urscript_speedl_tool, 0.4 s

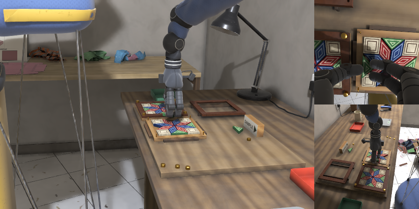R 62 439 1263, 0 100 0, 19 0 -98, 12, tips 0 -19 158, 15 16 160, -15 16 160. Camera 497, 1 30 95, 100 -3 0

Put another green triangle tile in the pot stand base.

speedl(in_tool([0.000, -0.002, 0.034, 0.04, 0.02, 0.02]), a=5)
rq_move(255)
set_thumb([0.000, 0.000, 0.000])
set_index([0.000, 0.000, 0.000])
set_middle([0.000, 0.000, 0.000])
